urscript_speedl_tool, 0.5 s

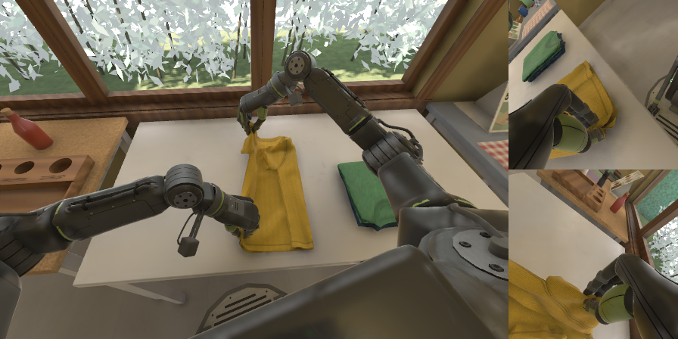R -13 420 482, -12 99 -2, -99 -12 0, 0, tips 15 38 124, 21 52 126, 3 51 125, -13 47 122, -28 49 109. L -30 511 188, -4 100 -1, -100 -4 -2, 0, tips 15 -37 125, 19 -53 126, 4 -52 126, -13 -47 122, -28 -49 109. Base. Head -20 52. Camera 546, 0 79 61, 100 0 0

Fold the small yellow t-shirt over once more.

speedl(in_tool([0.001, 0.056, 0.035, 0.08, -0.01, -0.09]), a=5) # right
rq_move(255) # right
set_thumb([0.000, 0.000, 0.000]) # right
set_index([0.000, 0.000, 0.000]) # right
set_middle([0.000, 0.000, 0.000]) # right
set_ring([0.000, 0.000, 0.000]) # right
set_little([0.000, 0.000, 0.000]) # right
speedl(in_tool([0.003, 0.020, 0.007, 0.00, -0.01, -0.10]), a=5) # left
rq_move(255) # left
set_thumb([0.000, 0.000, 0.000]) # left
set_index([0.000, 0.000, 0.000]) # left
set_middle([0.000, 0.000, 0.000]) # left
set_ring([0.000, 0.000, 0.000]) # left
set_little([0.000, 0.000, 0.000]) # left
set_base([0.000, 0.000, 0.000])
set_head([0.00, 0.00])
